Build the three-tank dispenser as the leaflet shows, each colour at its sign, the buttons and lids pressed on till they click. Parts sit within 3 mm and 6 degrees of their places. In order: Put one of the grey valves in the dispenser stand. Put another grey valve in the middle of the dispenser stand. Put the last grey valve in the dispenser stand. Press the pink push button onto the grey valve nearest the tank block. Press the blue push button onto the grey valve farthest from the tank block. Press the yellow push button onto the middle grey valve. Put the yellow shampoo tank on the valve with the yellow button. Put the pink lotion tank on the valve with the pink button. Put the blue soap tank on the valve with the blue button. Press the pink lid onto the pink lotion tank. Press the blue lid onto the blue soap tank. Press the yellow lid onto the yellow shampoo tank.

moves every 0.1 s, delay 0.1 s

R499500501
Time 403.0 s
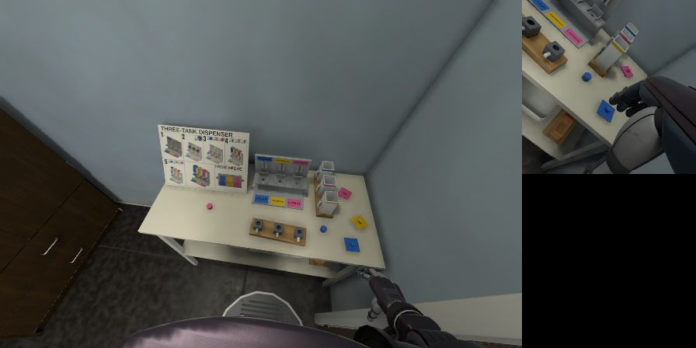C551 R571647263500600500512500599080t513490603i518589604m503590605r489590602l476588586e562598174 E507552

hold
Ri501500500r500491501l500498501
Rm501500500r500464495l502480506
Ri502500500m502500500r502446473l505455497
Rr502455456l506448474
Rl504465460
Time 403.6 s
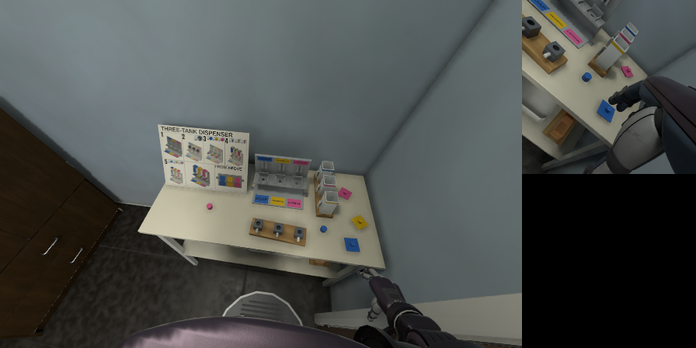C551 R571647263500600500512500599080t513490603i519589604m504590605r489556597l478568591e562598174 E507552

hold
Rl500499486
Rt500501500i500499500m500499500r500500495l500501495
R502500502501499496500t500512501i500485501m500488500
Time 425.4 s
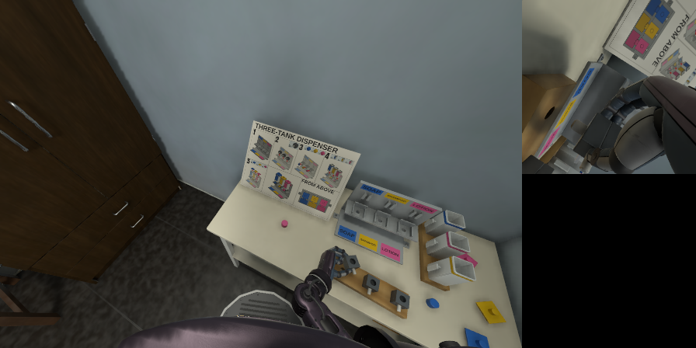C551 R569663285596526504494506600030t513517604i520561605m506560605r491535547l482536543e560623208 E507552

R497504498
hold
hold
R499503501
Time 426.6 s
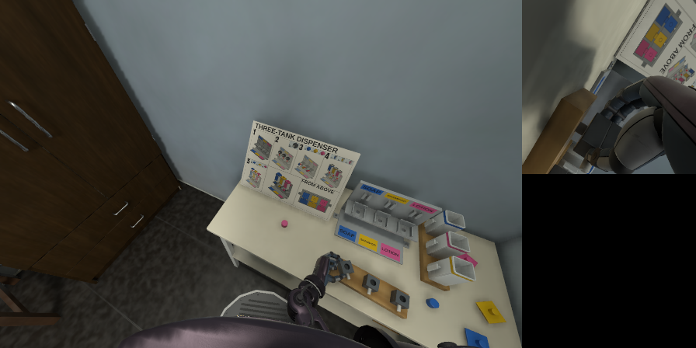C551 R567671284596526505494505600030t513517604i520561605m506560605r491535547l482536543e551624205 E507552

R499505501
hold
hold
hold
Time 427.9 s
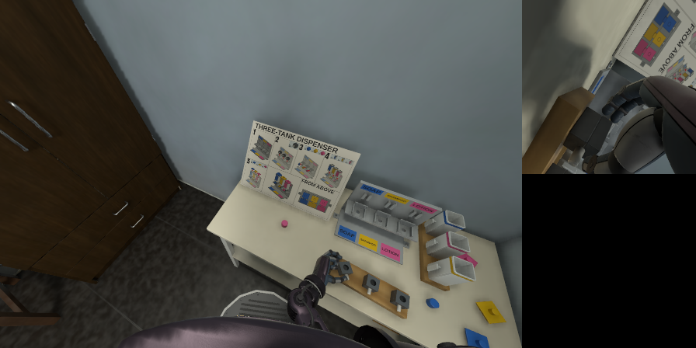C551 R567669284596526505494505600048t513509604i520570605m505569605r491534550l481534546e550624204 E507552

R499485501r500500502
R499490501r500500502l500500501
Rt500501500l500500501
Rr500500502
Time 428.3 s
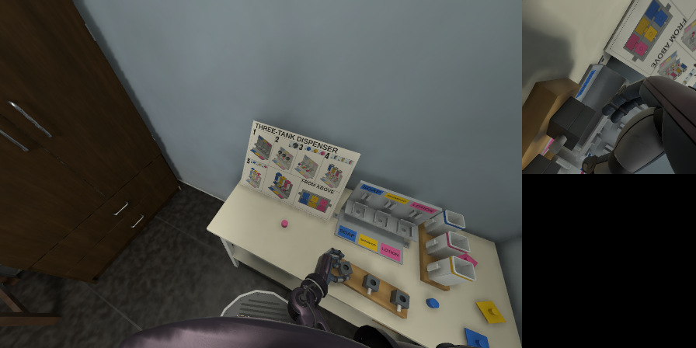C551 R567664284596526505494505600048t513509604i520569605m505569605r491534553l481534548e551623202 E507552

Rr500500502l501500501
R499499501500499500500
R500498501499495503500
R500496500499490507500l500499501
R501494501499486509500
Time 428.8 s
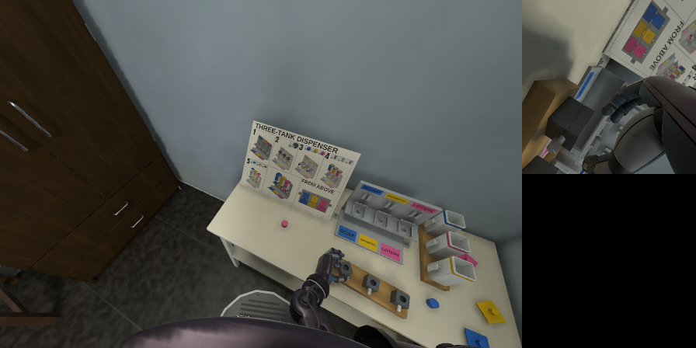C551 R568663284595530511487505599047t513510604i520569605m505569605r491534555l482534549e554621200 E507552

R501494502499484510500
R501494504499482510500
R502495504499482509500
R503495504498482508500
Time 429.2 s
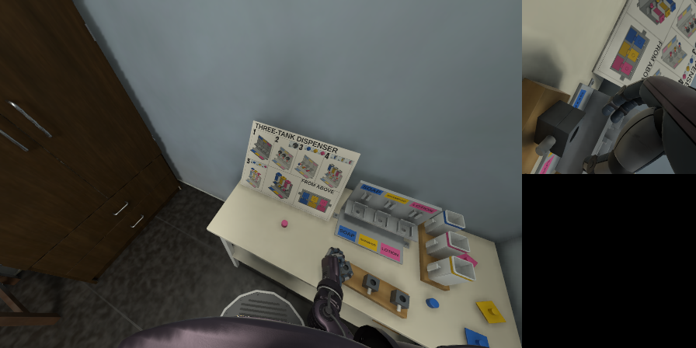C551 R568661286584543533463503593047t513510604i520569605m505569605r491534555l482533550e568614195 E507552

R503495504498483507500
R503496504498482507500
R503496504497482506500
R503496504496482506500e541474511
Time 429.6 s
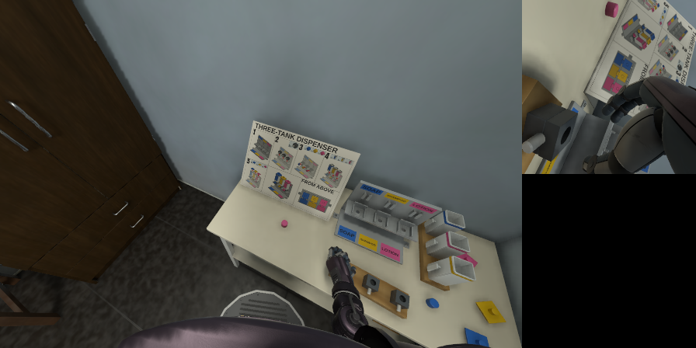C551 R569660287571551549443501582047t513510604i520569605m505569605r491534555l482533550e580608195 E507552

R503496503496482505500e538473513
R503497502495481504500
R503497501495481504500
R503497500494482504500
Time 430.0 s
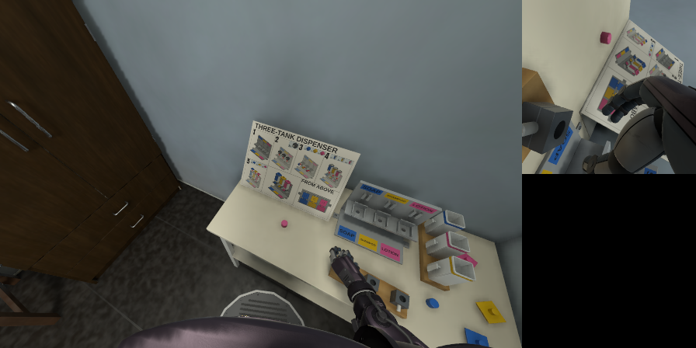C551 R570659288552559562423501564047t513510604i520569605m505569605r491534555l482533550e595597200 E507552

R503498499493482503500
R503498499493482502500
R503498499493482502500
R503498499492483502500
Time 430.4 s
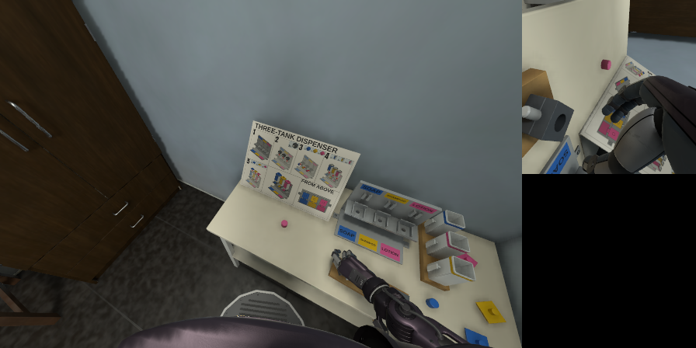C551 R570658288533567567409503542047t513510604i520569605m505569605r491534555l482533550e606586206 E507552

R502498498491483503500
R502499497490483503500
R501499497490482502500
R501499498490483502500
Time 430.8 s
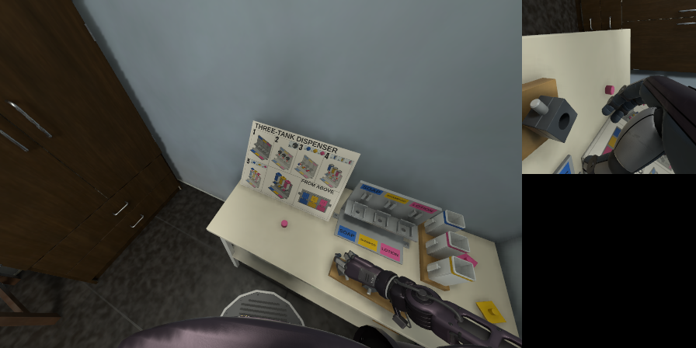C551 R571658286514576563402503518047t513510604i520569605m505569605r491534555l482533550e612578214 E507552

R501500497491484502500
R501501494492487502500
R501502492493490502500
R500502494496494501500
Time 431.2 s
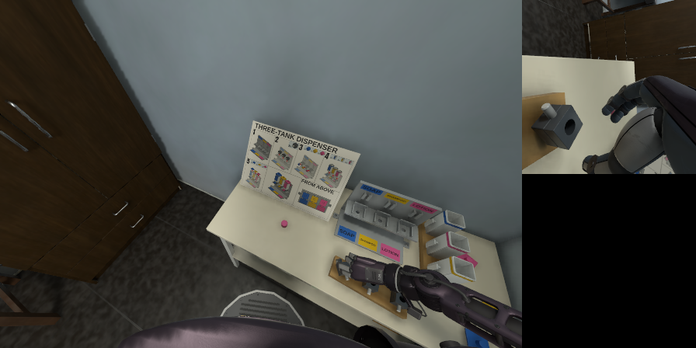C551 R571658283498584554400500496047t513510604i520569605m505569605r491534555l482533550e615573222 E507552

R499501498
hold
hold
R498508501
R498516501
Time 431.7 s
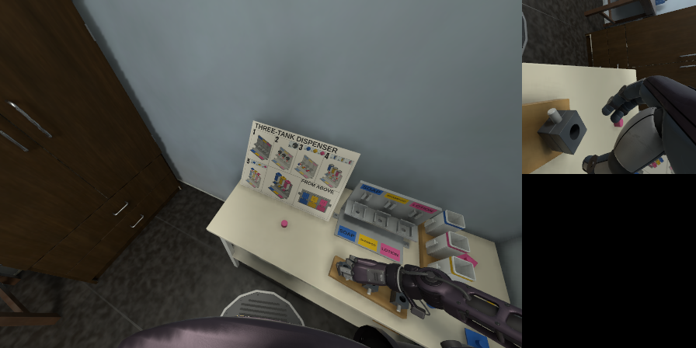C551 R571659283497585553400500493047t513510604i520569605m505569605r491534555l482533550e615573222 E507552

R498519501
R499519501
R499516501
R499513500
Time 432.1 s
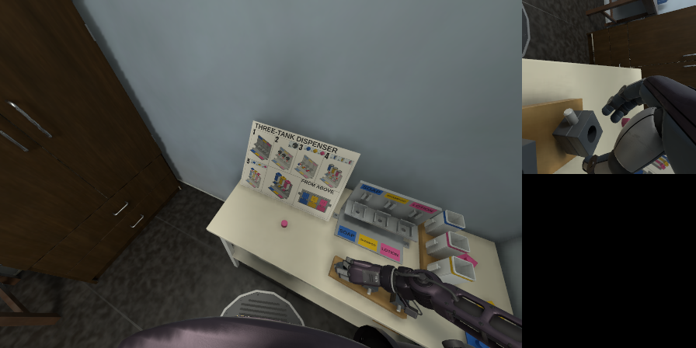C551 R571666283496585553400500493047t513510604i520569605m505569605r491534555l482533550e613580221 E507552

R499508500
R499505501
R499502501500501499500
hold
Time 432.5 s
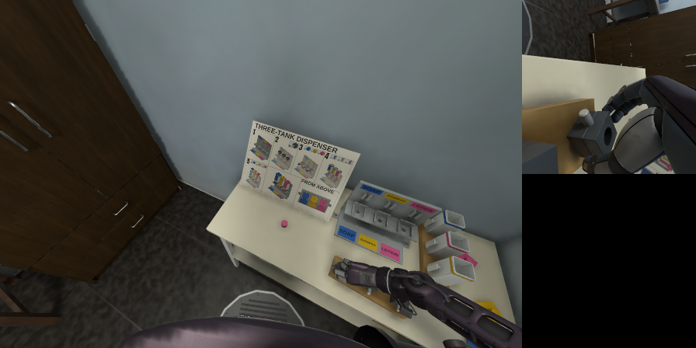C551 R571670283496585553400500493047t513510604i520569605m505569605r491534555l482533550e611584221 E507552

R499500500
hold
Rt500505500i500495500m500495500
hold
Rt500505500i500495500m500495500
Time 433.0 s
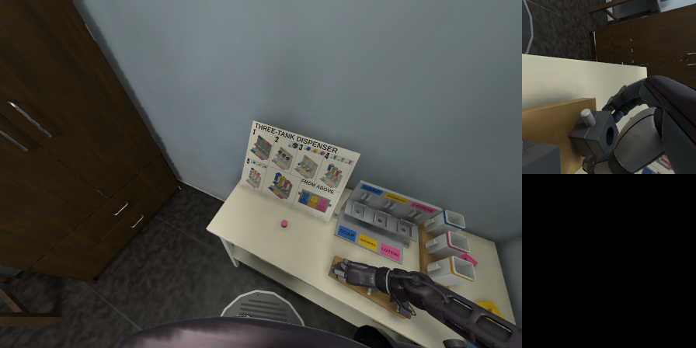C551 R571670283498585553400501494046t513510604i520569605m505569605r491534555l482533550e611584221 E507552

Rt500504500i500495500m500495500
Rt500504500i500495500m500495500
Rt500504500i500495500m500495500
Rt500499500i499500500m500499500
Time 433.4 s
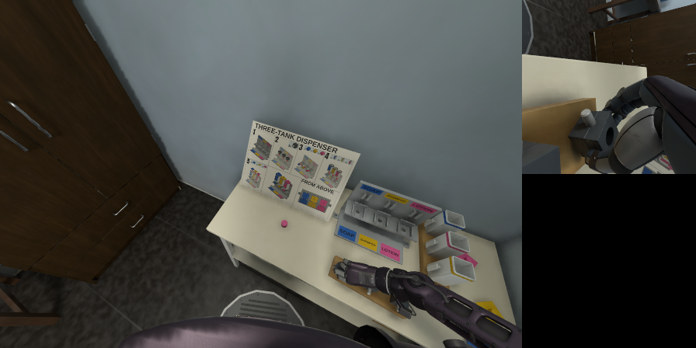C551 R571670283498585553400501494033t513515605i520561605m505561606r491534555l482533550e611584221 E507552

Rt500510498i499496499m500496498r500500499
Rt501521495i499492498m500492497r500500497l501500498
Rt502528492i499487497m499488496
hold
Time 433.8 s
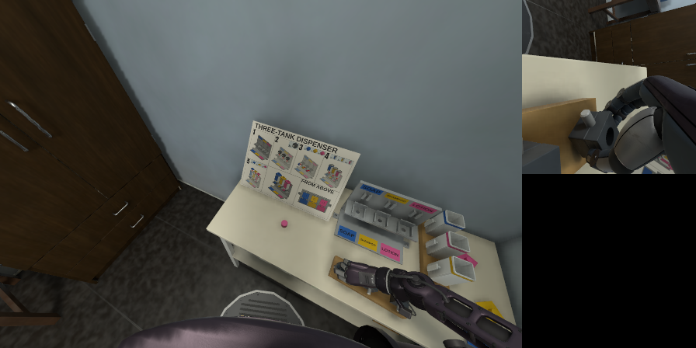C551 R571670283498585553400501494031t513517604i520561605m505561605r492534553l482533548e611584221 E507552

R499497501t503526492i499486497m499486496r500500498l501500498
R499494501r500500498
R499490500r500500498l501500498
R499486500
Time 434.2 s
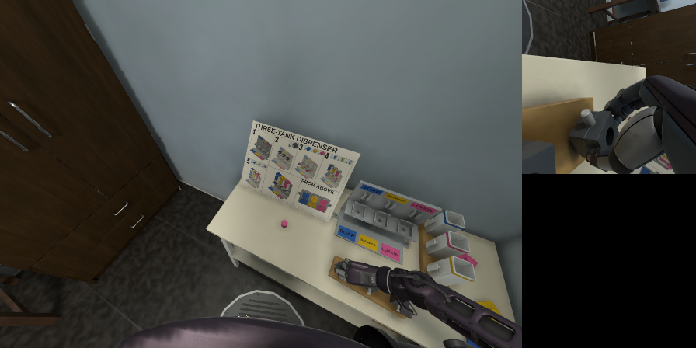C551 R571669283498585553400501494030t513517604i520560605m505560605r492534551l483533547e611583221 E507552

R499484500t502527491r500500498l500500498
R499484501
R499489501
Rr500501498l500501499
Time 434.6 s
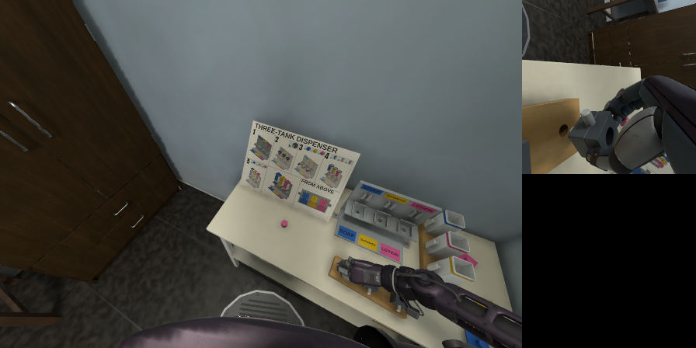C551 R571663283498585553400501494030t513518604i520561605m505560605r492534549l482533545e614577222 E507552

hold
hold
R506491505497504502500
R516483510495508504500
R528479516495510504500
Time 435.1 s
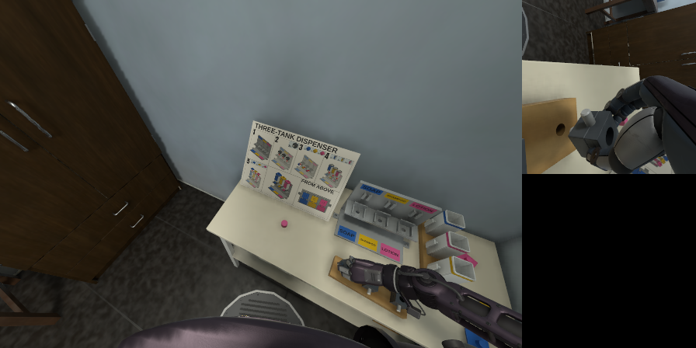C551 R573660284498586551400499498030t513518604i520561605m505560605r492534548l482534544e615573223 E507552

R537480520495511503500t501526492r500501499l500501499
R542481522496512501500
R544483523498513499500
R544486522500513498500
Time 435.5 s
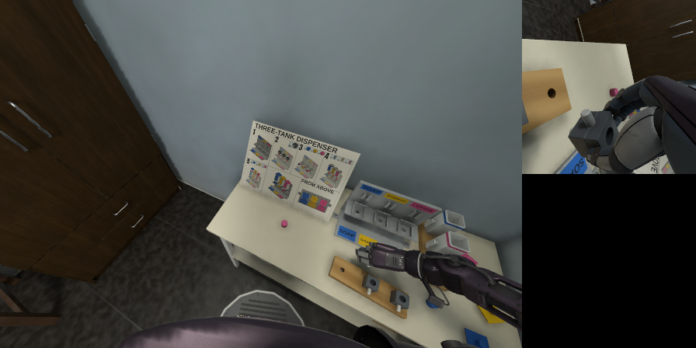C551 R587653291501589546401495512030t513518604i520561605m505560605r492535547l482535543e617567224 E507552

R544488521502513497500
R545489521503515496500
R544491520504515495500
R543493520504513496500e498513500
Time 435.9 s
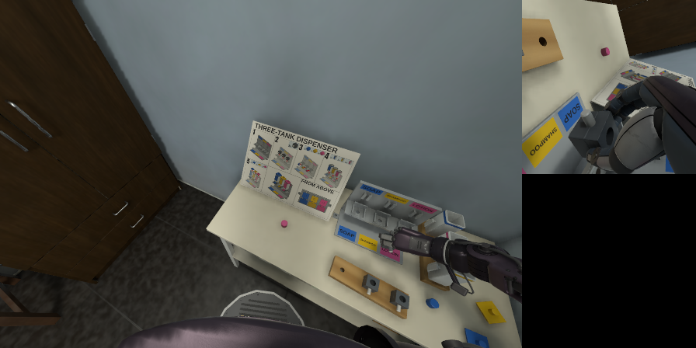C551 R606648299513588546405498531030t513518604i520561605m505561605r492535547l482535543e618564226 E507552

R539496519503509497500
R532501517501505498500
R523504515
R511503509
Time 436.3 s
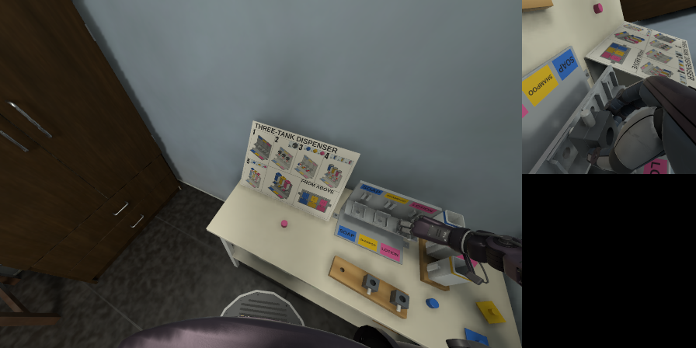C551 R623646307523585547410500544030t513518604i520561605m505561605r492535547l482535543e616570227 E507552

R503501503
hold
hold
hold
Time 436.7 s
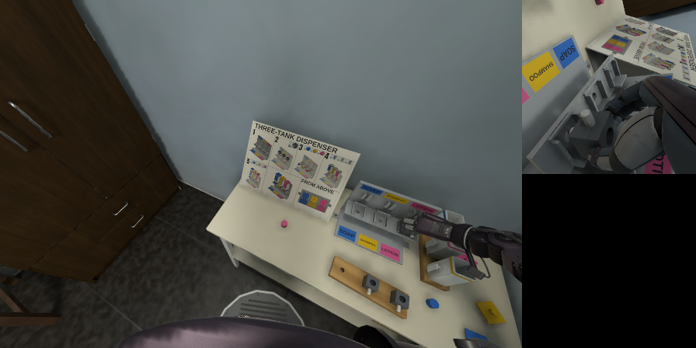C551 R626647309524585547410501544030t513518604i520561605m505561605r492535547l482535543e615574229 E507552

hold
R500501503501501500500
R501502506
R501503506501501500500
R501503505
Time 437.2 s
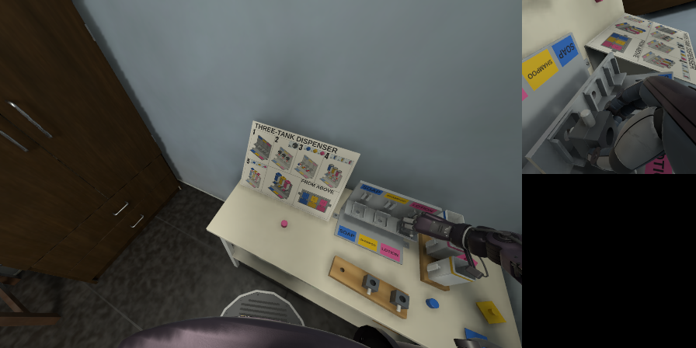C551 R626648310524585547410500545030t513518604i520561605m505561605r492535547l482535543e615575229 E507552

R500504502
R499505501
R499505500
R499505500
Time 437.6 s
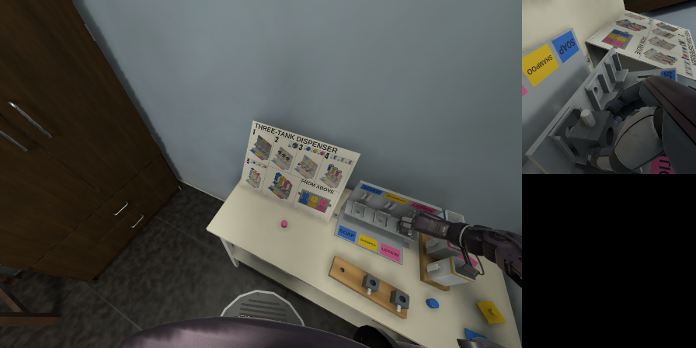C551 R627649311524585548411500545030t513518604i520561605m505561605r492535547l482535543e614578230 E507552

R499506500
R499507500
R499507500
R499506500
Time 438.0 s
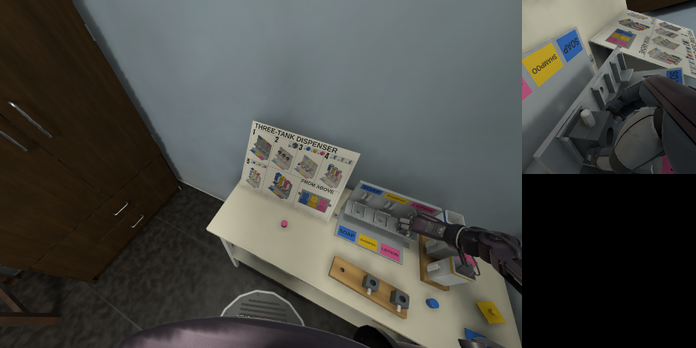C551 R627652311524585548411500545030t513518604i520561605m505561605r492535547l482535543e613580231 E507552

R498503500
hold
hold
hold
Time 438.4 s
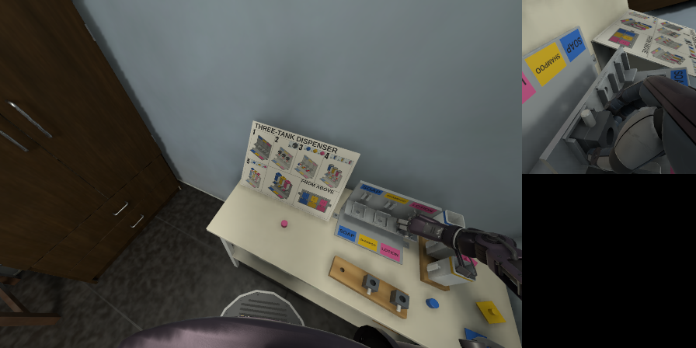C551 R627654311524585548411500545030t512518604i520560605m505561605r492535547l482535543e613582232 E507552

Rt501514497i499493499m500493498
R499499500t501500500i500499500m500499500
Rt500498500i500502500m500502500
Rt500496500i500504500m500504500
Rt500492500i500510500m500509500r500500501l500500501
R499499500r500498503l501498502
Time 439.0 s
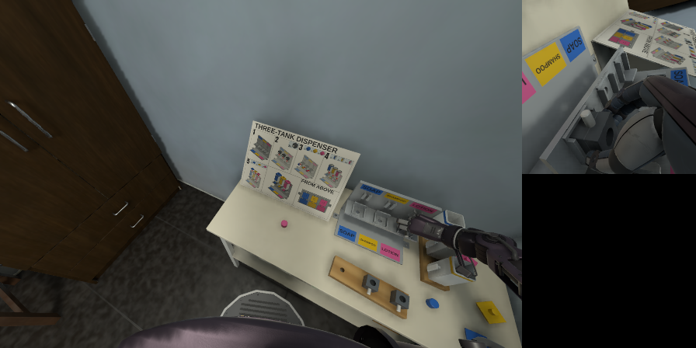C551 R627654311524585547411500545037t512514605i520563606m505563606r492535547l482535543e613581231 E507552

Rt500496500i500504500m500505500r500499505l500498504
Rl500499503
Rt500501500r500500502l500500502
R499499499m500499500r500500502l500501503
